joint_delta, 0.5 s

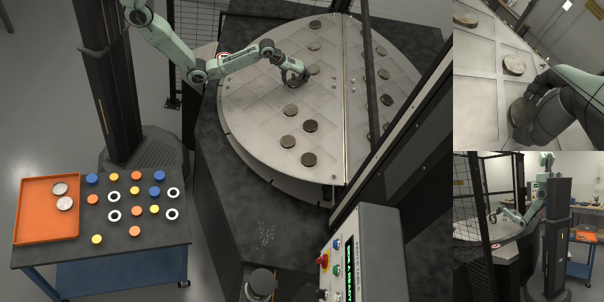R joints -26 31 92 -4 -73 1, 725 321 965, 23 5 -97, 89 39 23, 63, tips 20 15 149, 31 96 150, 8 96 150, -13 49 72. Torso joints 624. Base. Camera 842 -1142 2292, -15 56 -81, 92 39 9

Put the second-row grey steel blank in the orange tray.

R503511460501530500485t500506500i500497500m500498500r500501498 B500500500
